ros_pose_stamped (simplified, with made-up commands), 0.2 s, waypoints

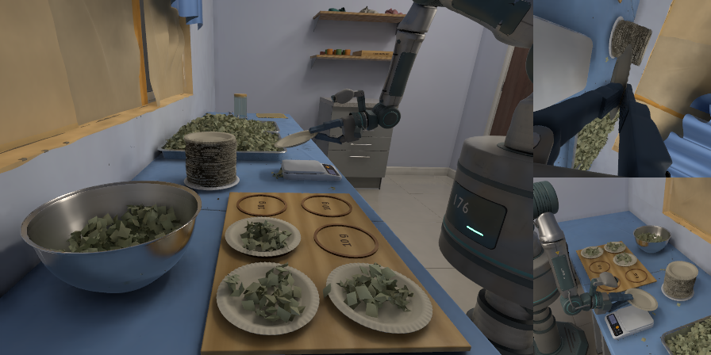R 402 -466 155, 96 -2 -26, 26 0 97, 1. Base. Camera 617 531 342, -6 -94 -33, -100 5 3
pose: {position: {x: 0.4024, y: -0.4658, z: 0.1546}, orientation: {x: 0.565, y: 0.559, z: 0.425, w: 0.434}}
gripper: {position: 0.0012}
base: {forward: 0.0000, left: 0.0000, turn_left: 0.000}

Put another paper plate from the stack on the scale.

pose: {position: {x: 0.3560, y: -0.4597, z: 0.1294}, orientation: {x: 0.590, y: 0.528, z: 0.405, w: 0.458}}
gripper: {position: 0.0000}
base: {forward: 0.0001, left: -0.0002, turn_left: 0.000}
